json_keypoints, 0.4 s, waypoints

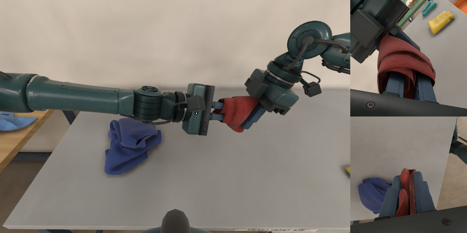R 434 -180 439, -4 32 -95, -99 -14 -1, 16. L 425 -143 476, 13 -97 -22, -51 13 -85, 12. Base. Head 0 41. Camera 113 0 736, 75 0 -66, 0 -100 0
{"right": {"points": [438.7, -218.9, 552.9, 451.8, -177.5, 439.6, 416.3, -182.6, 439.3]}, "left": {"points": [409.6, -27.3, 502.1, 416.6, -141.4, 462.2, 432.7, -145.4, 489.1]}, "base": [0.0, 0.0, 0.000], "head": [0.002, 0.720]}

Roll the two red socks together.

{"right": {"points": [437.4, -205.1, 556.5, 447.8, -164.1, 443.1, 417.1, -168.7, 442.9]}, "left": {"points": [409.5, -27.2, 502.2, 416.5, -141.3, 462.4, 432.6, -145.3, 489.3]}, "base": [0.1, 0.0, 0.000]}
